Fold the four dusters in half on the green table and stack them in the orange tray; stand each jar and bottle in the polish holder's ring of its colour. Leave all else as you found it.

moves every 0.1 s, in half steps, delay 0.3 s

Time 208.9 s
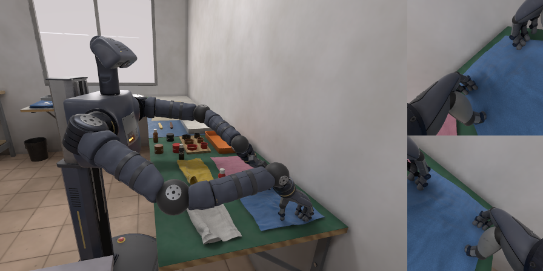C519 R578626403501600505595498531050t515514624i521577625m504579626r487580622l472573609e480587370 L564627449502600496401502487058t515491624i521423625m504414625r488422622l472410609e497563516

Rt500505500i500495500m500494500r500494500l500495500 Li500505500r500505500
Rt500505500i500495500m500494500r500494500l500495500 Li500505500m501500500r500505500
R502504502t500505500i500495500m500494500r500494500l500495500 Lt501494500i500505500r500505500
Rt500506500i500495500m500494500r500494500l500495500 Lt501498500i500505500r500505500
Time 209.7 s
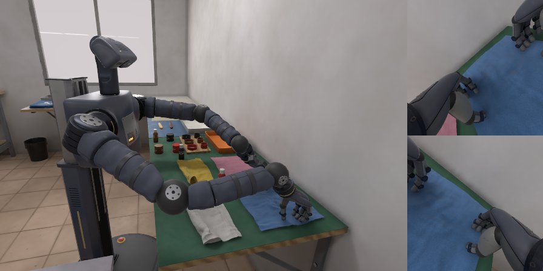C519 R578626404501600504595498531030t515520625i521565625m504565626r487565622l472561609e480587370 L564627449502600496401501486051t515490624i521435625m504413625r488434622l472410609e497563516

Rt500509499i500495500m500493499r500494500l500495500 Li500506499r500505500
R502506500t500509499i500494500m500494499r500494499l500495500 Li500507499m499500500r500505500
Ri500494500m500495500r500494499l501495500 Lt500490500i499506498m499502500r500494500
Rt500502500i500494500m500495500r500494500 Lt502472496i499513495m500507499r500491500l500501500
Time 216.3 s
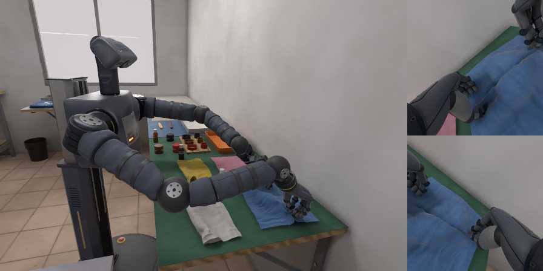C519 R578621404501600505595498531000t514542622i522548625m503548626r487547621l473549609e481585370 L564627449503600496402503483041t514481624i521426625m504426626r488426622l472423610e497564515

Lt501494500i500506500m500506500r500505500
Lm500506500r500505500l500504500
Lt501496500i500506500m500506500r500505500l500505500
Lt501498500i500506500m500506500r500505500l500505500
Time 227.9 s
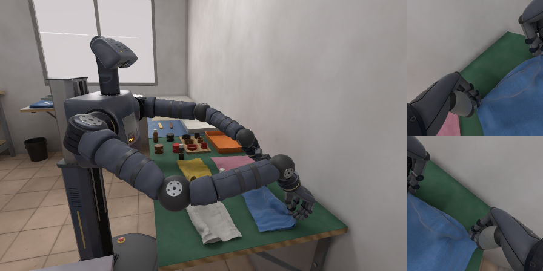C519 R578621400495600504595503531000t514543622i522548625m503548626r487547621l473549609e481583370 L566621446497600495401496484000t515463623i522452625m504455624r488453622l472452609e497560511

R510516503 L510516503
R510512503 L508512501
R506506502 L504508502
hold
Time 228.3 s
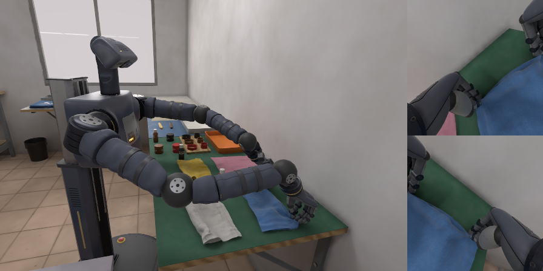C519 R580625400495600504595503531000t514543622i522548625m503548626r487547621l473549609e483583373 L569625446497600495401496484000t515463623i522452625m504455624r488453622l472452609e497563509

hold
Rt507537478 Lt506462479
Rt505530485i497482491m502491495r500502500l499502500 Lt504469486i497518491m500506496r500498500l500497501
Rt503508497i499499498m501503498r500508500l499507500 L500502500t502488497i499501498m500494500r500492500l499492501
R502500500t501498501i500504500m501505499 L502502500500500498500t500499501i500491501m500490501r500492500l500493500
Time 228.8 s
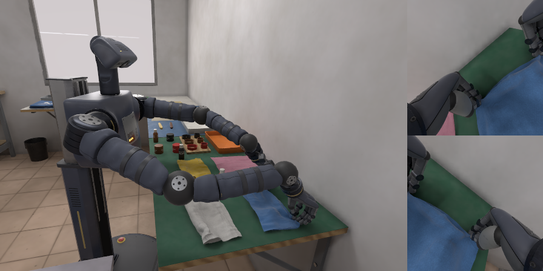C519 R581625401496600504595503531000t514543623i522548625m503548626r487547621l473549609e483583374 L570625447497600495401496484000t515463623i522452625m504455624r488453622l472452609e497563509

R502500500500500498500t501486502i500514500m501514500r500513501l500512500 Lt500509502i499487500m501487501r499483502l500488500
Rt502490503i499507500m501507500r500505500l500505500 Lt500506502i499492500m501491501r500495500l500494500
Rt502484501i498513499m501512500r501510500l501510500 Lt500512501i499488499m501488500r500491499l500491500
Rt500496500i499503500m500503500r500504500l501504500 Lt500503500i500497500m501496500r500499499l500496500
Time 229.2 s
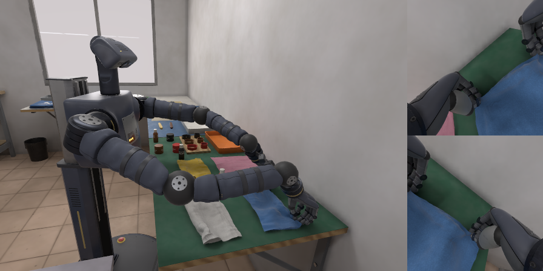C519 R581625401496600504595503531000t514541623i522555626m503555625r487555622l472557609e483583374 L570626447498600495401497484002t515462624i521444626m504445625r488443622l472443609e497564509

R500498500t500492500i500508500m500508500r500510500l500509500 L498496500502500498500t500508500i500493500m500492500r500492500l500491500
R500496500500500498500t500498500i501502500m500503500r500504500l500505500 L500494500t500503500i500498500m500498500r500496500l501495500
R500490500t500493500i500507500m500507500r500508500l500509500 L500490500t500507500i500494500m500493500r500492500l501491500
R498484500t500498500i500502500m500502500r500503500l500504500 L500486500t500502500i500498500m500498500r500497500l500497500
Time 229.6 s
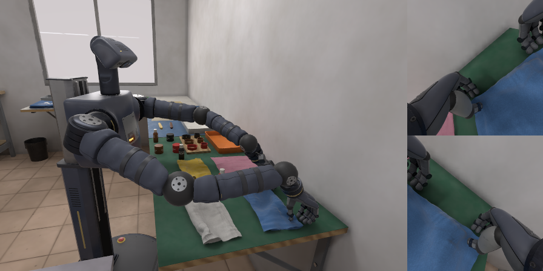C519 R581625400496600503595502531021t515529624i521565625m504565625r487564622l473565609e483583374 L570626447498600495401498484021t515471625i521435625m504436625r487436622l472435609e497563509

R498478500t500493500i500506500m500506500r500507500l500507500 L498480502500500498500t500506500i500494500m500493500r500493500l500493500
R500476500502500498500t500497500i500503500m500503500r500503500l500503500 L498476502t500503500i500497500m500497500r500498500l500498500
R500474500t500494500i500506500m500506500r500506500l500506500 L500474500t501507500i500494500m500494500r500494500l500494500
R500474500t500497500i500503500m500502500r500502500l500502500 L500472500500500498500t501503500i500498500m500498500r500498500l500498500
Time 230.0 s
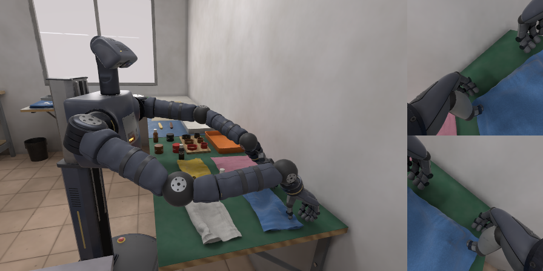C519 R581622401498600504595501531034t515522625i521571625m504571625r487572622l472574609e483582373 L570622447500600495401499484034t514477625i521429625m504429625r487428622l472426610e497562509

R498470500500500498500t500494500i500505500m500505500r500505500l500505500 L498470500t500506500i500494500m500495500r500494500l500494500
R496466504t500497500i500503500m500503500r500502500l500502500 L496468502502500498500t500503500i500497500m500497500r500497500l500497500
R492464506502500496500t500495500i500505500m500505500r500505500l500505500 L492464505502500496500t500506500i500494500m500494500r500495500l500495500e503472510
R490460507502500496500t500497500i500503500r500503500l500503500e495490480 L490460507t500503500i500498500m500497500
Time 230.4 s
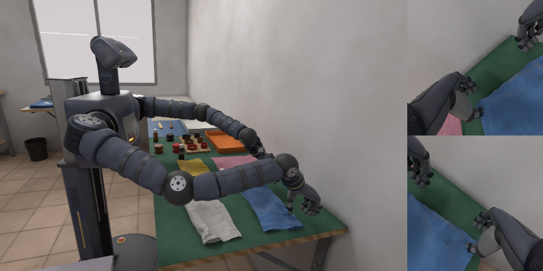C519 R581615401499600504595499531044t515517625i521576625m504576625r487577622l472579610e483581372 L570616447501600495401500484044t515483625i521424625m504424625r487423622l472421610e497559511

R488460505502500496500t500495500i500505500m500505500r500505500l500505500e495490482 L489460509500500498500t500505500i500495500m500495500r500495500l500495500
R487458509t500497500i500503500m500503500e495492486 L487460509502500496500i500497500m500497500r500497500
R485466511500500498500t500496500i500504500m500504500r500504500l500504500 L485464511502500496500t500504500i500496500m500496500r500496500l500496500
R485466513500500498500t500497500i500503500r500503500 L485466511t500503500i500497500r500497500
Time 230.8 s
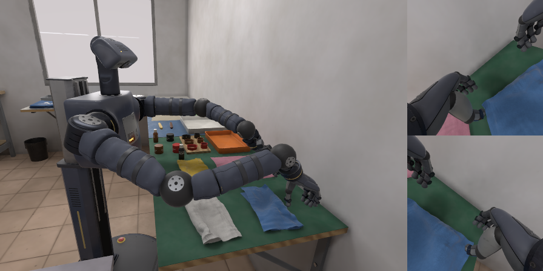C519 R579607402503600505595496531054t515513625i521581625m504581625r487582622l472584610e482579368 L568607448503600496401503484054t515487625i521419625m504419625r487418622l472416610e497553514

R485470515502500498500t500496500i500503500m500503500r500503500l501503500 L483470515500500498500t500503500i500497500m500497500r500497500l500498500
R483474517t500496500i500503500m500503500r500503500l501502500 L481474517t500504500i500496500m500497500r500497500l500497499
R477476521500500498500r500503500l500502500 L477476523
R476478528t500497500i500503500m500503500r500503500l500502499 L474478526502500500500t500503500i500497500m500497500r500497500l500497499
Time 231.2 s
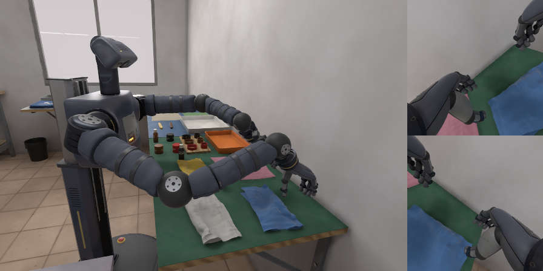C519 R576600405504600506595494531061t515509625i521585625m504585625r487585622l472588609e481578366 L564600451506600497401505484061t515491625i521415625m504415625r487415622l472412610e497549519

R474480532 L470480530
R470482536t500498500i500503500m500503500r500502500l500503499 L468482534t500502500i500498500m500497500r500497500
R468484538 L466482538500500500500l501500500
R468486536500500500500i500501500m500501500 L466486536m500499500l501500500
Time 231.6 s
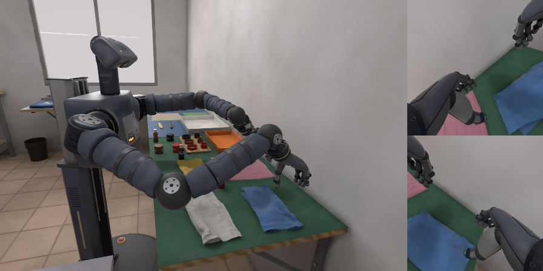C519 R571595410505600506595493531067t515506625i521588625m504588625r487588622l473588610e481579365 L559596456506600498401506484067t515494625i521412625m504412625r487412622l472409608e496546527

R479492523 L479492521
L492498506500500500500
R502500500502500500500
hold
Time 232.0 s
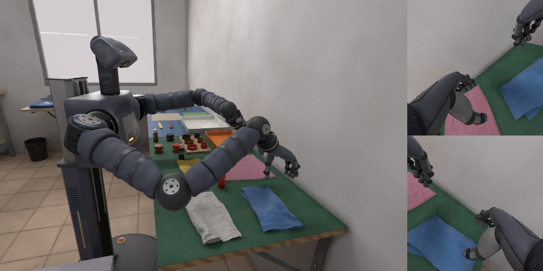C519 R565592418505600505595493531070t515505625i521589625m504589625r487589622l472591609e480580365 L552593463507600497401506484070t515495625i521411625m504411625r487410622l473409608e493545536

R496502496
R475512478498500504500 L498500504
R455522455497502510500 L499500508
R448528443497502512500 L499500510
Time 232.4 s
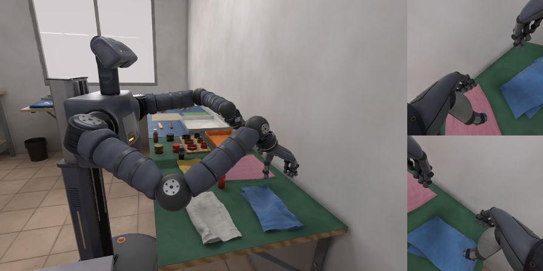C519 R565593417506600506595493531070t515505625i521589625m504589625r487589622l472591609e480580364 L552593463507600497401506484070t515495625i521411625m504411625r487410622l473409608e493545536

R451530447497502510500 L499500510t500501500l500499500
R455530453497502510500 L499500512
R459530457497502510500 L499500514
R464530462497502508500 L499500516
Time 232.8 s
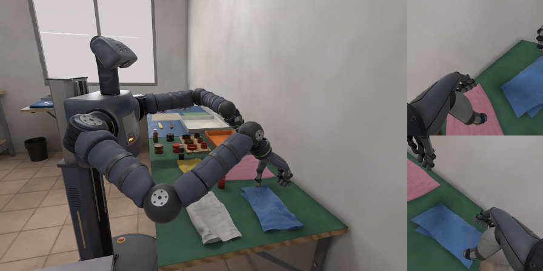C519 R554599406498600504596500530070t515505625i521589625m504589625r487589622l472591609e473584355 L552593465507600497401506484070t515495625i521411625m504411625r487410622l473409608e493545538

R468530466497502508500 L497500516i500499500m500499500
R472530470 L497500516
R478530475498500504500 L497500518500498500500
R485532483498500504500 L497500518e493492514
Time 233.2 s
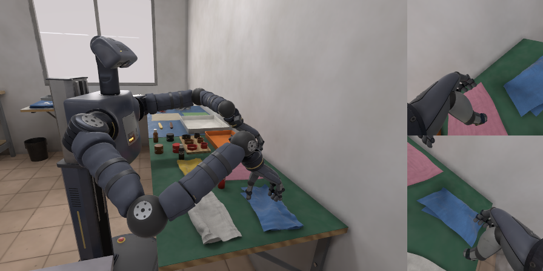C519 R546605398492600501596507528070t515505625i521589625m504589625r487589622l472591609e466586348 L552593469507600497401506484071t515496625i521411625m504411625r487410622l473408608e492545541

R491532491e485504489 L497502518t500501500r500499500
R496534494 L497500520
R498536496 L497500520500500502500
R498540498 L497500520
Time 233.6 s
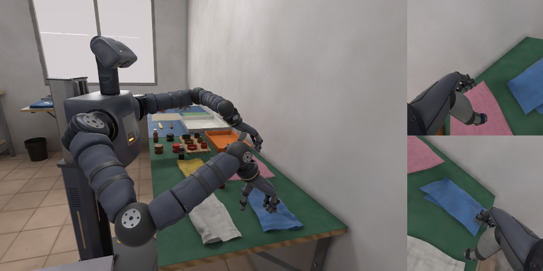C519 R542613393490599500596510528070t515505625i521589625m504589625r487589622l472591609e461588344 L551593473507600497402506484072t515496625i521410625m504410625r487410622l473408608e490544544

R500538498 L499500520i500499500l500499500
R500532498 L497500518500498500500
R500524500 L497500520
R498520500 L497500520l500499500
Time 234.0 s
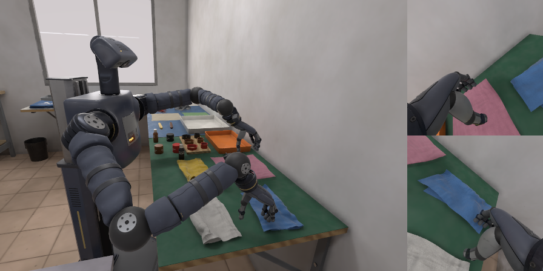C519 R542621393489599500596510528070t515505625i521589625m504589625r487589622l472591609e459591344 L551593477506600497402506484072t515497625i521410625m504410625r487409622l473408608e488544548

R500514500 L497502520t500501500m500499500r500499500
R500508500 L497502520
R500506500 L497500520
R502504498500500502500 L497500520
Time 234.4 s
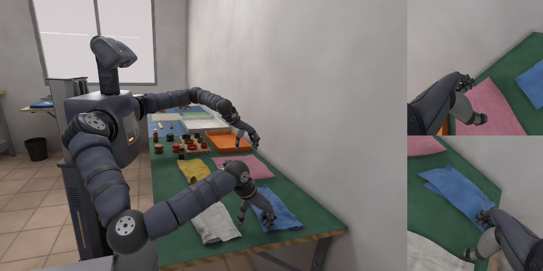C519 R542625393490599500596510528070t515505625i521589625m504589625r487589622l472591609e458593344 L550594482506600497402506483073t515497625i521409625m504410625r487409622l473408608e487545552

R504504496500498502500 L497500518i500499500l500498499
R505504492500496502500 L499502518
R507504488500496502500m500502501 L499502518500498502500
R511504485500494502500m500503501 L499500518
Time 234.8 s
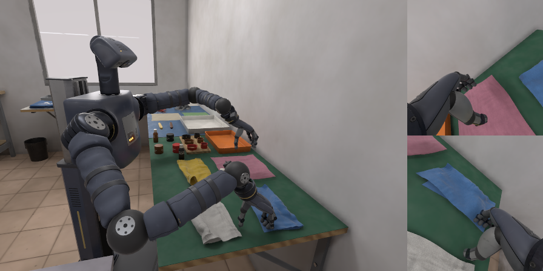C519 R542626393490599501595510528069t515505625i521589625m504588625r487589622l472591609e458593344 L549594486506600497402506483074t515498625i521409625m504409625r487408622l473408608e485545555

R513504483500494500500m499504501 L499500516m500499500r500499500l499497499
R513504483500494500500 L499502516
R511504485500496502500m498505501 L499502514
R511504487500496502500m498505501 L499500514
